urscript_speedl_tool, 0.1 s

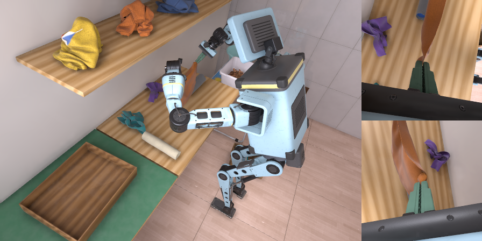R 195 821 1405, -52 85 -3, -77 -45 46, 2. L 72 881 1220, 18 85 49, 86 10 -49, 2. Base. Camera 1149, 7 69 72, 99 -10 0

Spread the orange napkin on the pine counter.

speedl(in_tool([-0.026, 0.068, 0.099, 0.03, 0.05, 0.01]), a=5) # right
rq_move(255) # right
speedl(in_tool([-0.009, -0.101, -0.005, 0.33, -0.52, 0.14]), a=5) # left
rq_move(255) # left
set_base([0.000, 0.000, 0.00])
